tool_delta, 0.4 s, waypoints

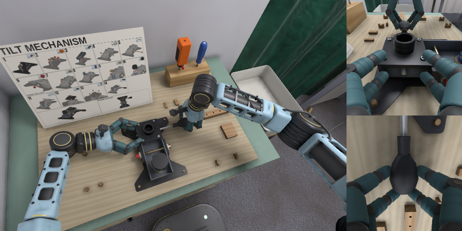R 127 642 328, -3 100 3, -34 -4 94, 30, tips 19 -23 130, 19 24 131, -19 13 128, -19 -14 128. L -72 626 257, 91 28 32, 33 0 -94, 50, tips 19 33 131, 19 -33 131, -19 -33 131, -19 33 131. Base. Camera 692, 9 87 48, 99 -11 0

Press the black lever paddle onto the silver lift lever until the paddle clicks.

R509500500500500500484t500523491i500464482m500478488r500522489 L502500509500500500501t500500500i500500500m500499500r500500500 B500500500
